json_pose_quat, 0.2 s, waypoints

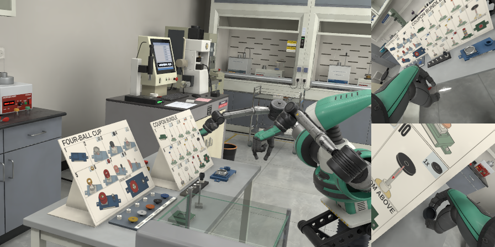R 651 -426 32, 1 0 -100, 99 -17 1, 31, tips 15 22 124, 24 68 126, 7 68 125, -10 40 61, -21 39 55. L 462 82 172, 0 1 -100, -98 21 0, 9, tips 15 -29 125, 15 -64 125, 6 -44 74, -10 -40 66, -21 -39 60. Base. Camera 969 1602 612, -13 -97 -20, -99 11 7
{"right": {"position": [0.651, -0.426, 0.032], "rotation": [0.003, 0.765, 0.645, 0.006], "gripper": 0.031, "thumb": [0.015, 0.022, 0.124], "index": [0.024, 0.068, 0.126], "middle": [0.007, 0.068, 0.125], "ring": [-0.010, 0.040, 0.061], "little": [-0.021, 0.039, 0.055]}, "left": {"position": [0.462, 0.082, 0.172], "rotation": [0.004, -0.629, 0.777, 0.002], "gripper": 0.009, "thumb": [0.015, -0.029, 0.125], "index": [0.015, -0.064, 0.125], "middle": [0.006, -0.044, 0.074], "ring": [-0.010, -0.040, 0.066], "little": [-0.021, -0.039, 0.060]}, "base": [0.000, 0.000, 0.000]}

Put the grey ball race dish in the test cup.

{"right": {"position": [0.644, -0.425, 0.067], "rotation": [0.002, 0.762, 0.648, 0.005], "gripper": 0.017, "thumb": [0.017, 0.038, 0.121], "index": [0.023, 0.059, 0.124], "middle": [0.006, 0.061, 0.123], "ring": [-0.010, 0.040, 0.058], "little": [-0.021, 0.039, 0.053]}, "left": {"position": [0.461, 0.082, 0.172], "gripper": 0.010, "index": [0.015, -0.064, 0.126], "middle": [0.006, -0.043, 0.074]}}
